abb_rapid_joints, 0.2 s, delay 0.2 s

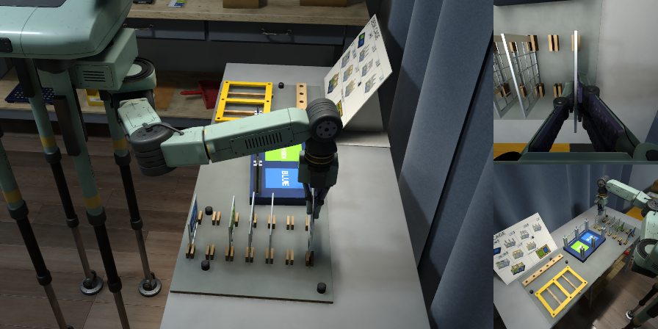R joints 72 103 -80 78 -79 103 -81, 720 -302 953, 0 0 -100, 100 -1 0, 2. Torso joints 610. Base. Camera 636 -1171 1767, -6 78 -62, 100 8 0
MoveAbsJ [71.6,103.0,-80.0,77.8,-78.9,102.5,-81.0], vmax, fine, tool0;
g_MoveTo 2.3;
Set_torso [610.0];
Set_base [0.0,0.0,0.0];

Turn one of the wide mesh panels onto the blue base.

MoveAbsJ [71.5,108.3,-77.3,79.0,-74.2,105.6,-63.1], vmax, fine, tool0;
g_MoveTo 0.0;
